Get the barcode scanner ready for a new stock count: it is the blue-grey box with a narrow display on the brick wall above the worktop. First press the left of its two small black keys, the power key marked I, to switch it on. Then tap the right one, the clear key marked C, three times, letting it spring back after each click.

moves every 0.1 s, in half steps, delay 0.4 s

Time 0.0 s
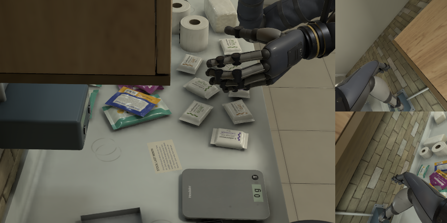C539 R500641557418502442445529578096t515488623i521606624m504606625r487607622l472604602e566704600 L522621439406514533532498595096t515512623i521394624m504394625r487393622l472396602e594665390

hold
Lt507496501i500497499m500499500
Lt537474501i501491496m500491499r500496499
Lt558443487i503475486m500478495r499487495l497496497
Lt550418467i505470479m500461483r497472485l494491493
Lt509413453i504473478m500465479r496470480l490484486
Lt485440464i503484485r496479484l491484485
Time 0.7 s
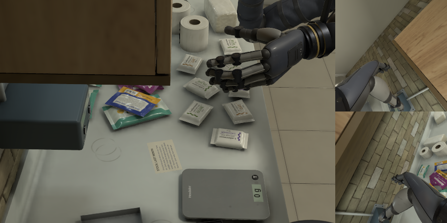C539 R500641557418502442445529578096t515488623i521606624m504606625r487607622l472604602e566704600 L522621439406514532532498595096t517511623i521394624m504394625r487393622l472396602e594665390

Lt480469481i501495495m501492492l494492492
Lt489490494i501497497m501499499r499498498
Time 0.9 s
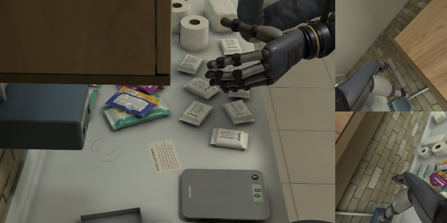C539 R500641557418502442445529578096t515488623i521606624m504606625r487607622l472604602e566704600 L522621439406514532532498595089t553488623i522385620m504383624r487388620l471395602e594665390

Lt494502505i501509508m500524517r501512510l499501501
Lt491511514i503515512m500582518r504560521l503526514
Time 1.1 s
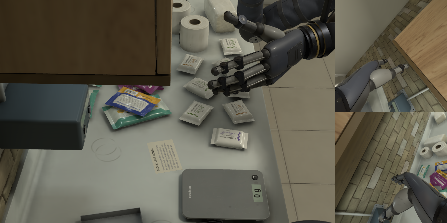C539 R500641557418502442445529578096t515488623i521606624m504606625r487607622l472604602e566704600 L522621439406514532532498595054t579429594i525365607m504355611r485366608l467389598e594665390

Lt484518516i503522516m501606478r507598492l512567505
Lt477518512i502517511m501579442r506586449l516577471
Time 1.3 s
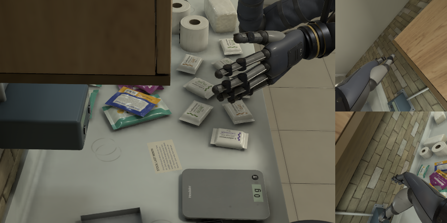C539 R500641557418502442445529578096t515488623i521606624m504606625r487607622l472604602e566704600 L522621439406514532532498595033t563401577i526359600m504348604r483358600l462381590e594665390

Lt484510505m501530446r505542439l511549450
Lt492505501i499510504r501506464l506513462
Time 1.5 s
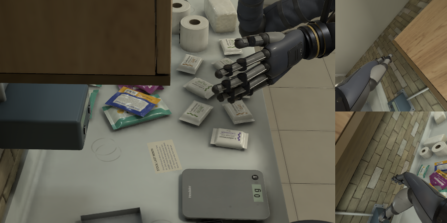C539 R500641557418502442445529578096t515488623i521606624m504606625r487607622l472604602e566704600 L522621439406514532532498595027t558399577i527361602m505354609r483360603l461382591e594665390

Lt498503500i499507503m500499493l503499485
Lt499503501l501499495
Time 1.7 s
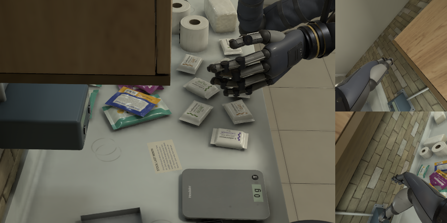C539 R500641557418502442445529578096t515488623i521606624m504606625r487607622l472604602e566704600 L522621439406514532532498595000t550409589i529374613m504430619r485421620l467413606e594665390

L493510504495502497500t499503501l500500498
L480524511490502495500l500500499
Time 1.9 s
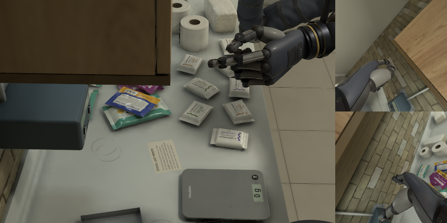C539 R500641557418502442445529578096t515488623i521606624m504606625r487607622l472604602e566704600 L522621439406514532532497595000t535418594i530383618m505460571r490464569l476464571e594665390

L466544517482504491500
L451562524475508487500
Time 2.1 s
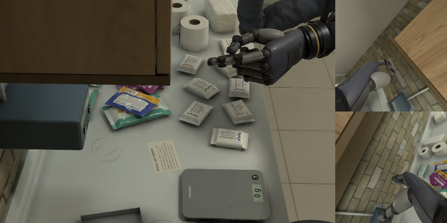C539 R500641557418502442445529578096t515488623i521606624m504606625r487607622l472604602e566704600 L522621439406514532532498595000t534419594i529389621m505460565r490463559l478463557e594665390

L444572529470510486500
L445576530470510486500
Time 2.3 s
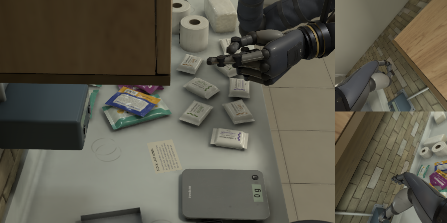C539 R500641557418502442445529578096t515488623i521606624m504606625r487607622l472604602e566704600 L522621439407515533533499594000t533421594i529390621m505459564r490463559l478462555e594666390

L447578532470510486500
L451580530469508487500e483520514
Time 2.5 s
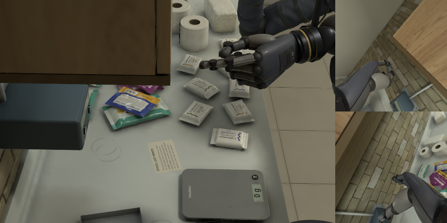C539 R500641557418502442445529578096t515488623i521606624m504606625r487607622l472604602e566704600 L518626441408519533534503594000t533422595i529390621m505459564r490463559l478462555e593667390

L453580532467508488500
L454580534467510490500
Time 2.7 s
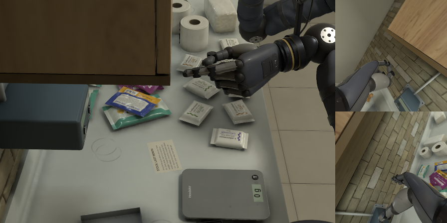C539 R500642557418502442445529578096t515488623i521606624m504606625r487607622l472604602e566704600 L512634444410528534538511592000t533422595i529390621m505459564r490463559l478462555e592670391

L456582533468510491500
L458584532468510491500
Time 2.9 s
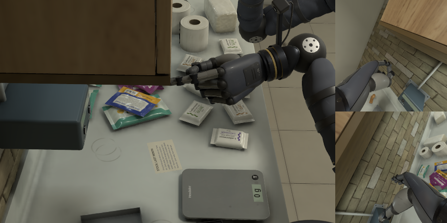C539 R500642557418502442445529578096t515488623i521606624m504606625r487607622l472604602e566704600 L507643447413536533542519589000t533422595i529390621m505459564r490463559l478462555e590673393

L460584534468508491500e480526521
L461586536467508494500e478524524
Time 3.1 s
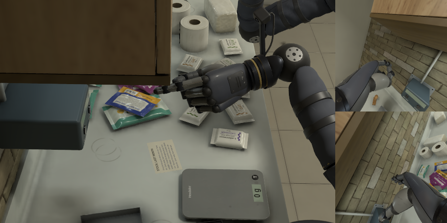C539 R500641557418502442445529578096t515488623i521606624m504606625r487607622l472604602e566704600 L502652450416544531546528584000t533422595i529390621m505459564r490463559l478462555e589675394

L463584535467510494500
L465586534467510494500
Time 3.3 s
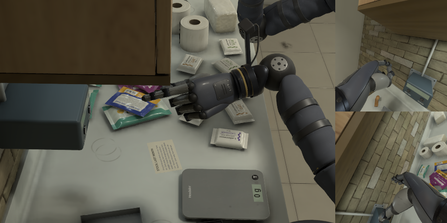C539 R500641557418502442445529578096t515488623i521606624m504606625r487607622l472604602e566704600 L497661454419551528550536579000t533422595i529390621m505459564r490463559l478462555e587678397

L468580531470508497500
L471570528474506498500
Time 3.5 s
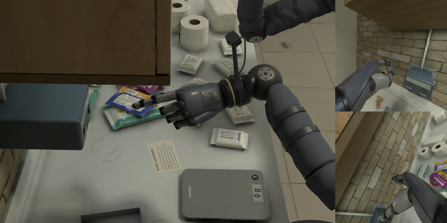C539 R500642557418502442445529578096t515488623i521606624m504606625r487607622l472604602e566704600 L492670457421557524554544572000t533422595i529390621m505459564r490463559l478462555e584681399

L477556520478506497500e485514519
L483540514484504497500e489506512
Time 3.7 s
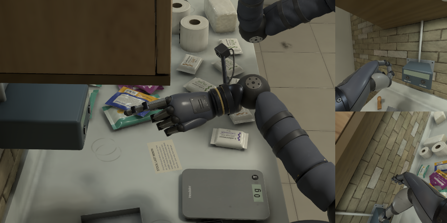C539 R500641557418502443445530578096t515488623i521606624m504606625r487607622l472604602e566704600 L488679461423561520557551564000t533422595i529390621m505459564r490463559l478462555e582684402

L490522509491504499500
hold
